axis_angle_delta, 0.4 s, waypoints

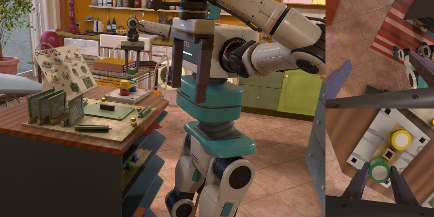R 186 -622 1011, 0 1 -100, 98 -21 0, 46. L 310 370 1170, 0 0 -100, 0 -100 0, 128. Base. Camera 618 1008 1356, -34 -88 -32, -94 34 5

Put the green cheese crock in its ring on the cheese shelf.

right position: -0.4 -1.5 -3.4; rotation: -0.23 -0.08 0.97 2.1; gripper: 3.7
base: 0.0 0.0 0.0
